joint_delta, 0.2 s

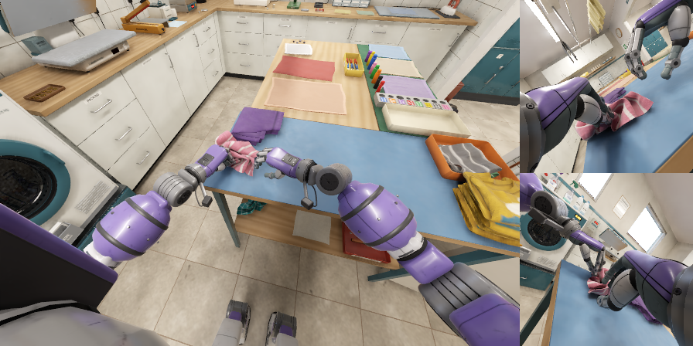R joints 46 28 -51 101 69 -30 -31, 456 78 59, 23 51 -83, 34 75 56, 26, tips 15 26 124, 21 67 125, 4 67 125, -13 68 121. L joints 7 36 -11 113 23 -19 10, 485 197 38, 59 -20 -78, -74 25 -62, 0, tips 12 -43 125, 22 -48 125, 1 -50 127, -13 -47 122. Torso joints 496. Base. Camera 121 16 501, 58 13 -80, 21 -98 0

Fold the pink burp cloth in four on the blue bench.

R523491484455625508377501t500500500i500500500m500501500 L494503508507499489503501t505470487i497516492m503511494
